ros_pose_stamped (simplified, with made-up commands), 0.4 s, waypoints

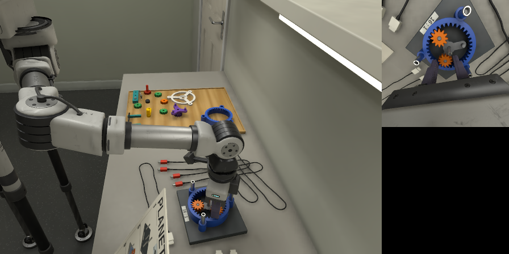R 721 -358 54, 0 0 -100, 39 92 0, 36. Base. Camera 587 -802 641, 11 80 -59, 99 -12 2
pose: {position: {x: 0.7209, y: -0.3580, z: 0.0542}, orientation: {x: -0.201, y: -0.980, z: -0.001, w: 0.001}}
gripper: {position: 0.0363}
base: {forward: 0.0000, left: 0.0000, turn_left: 0.000}

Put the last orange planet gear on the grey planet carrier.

pose: {position: {x: 0.7209, y: -0.3550, z: 0.0873}, orientation: {x: -0.205, y: -0.979, z: -0.001, w: 0.001}}
base: {forward: -0.0001, left: 0.0000, turn_left: 0.000}
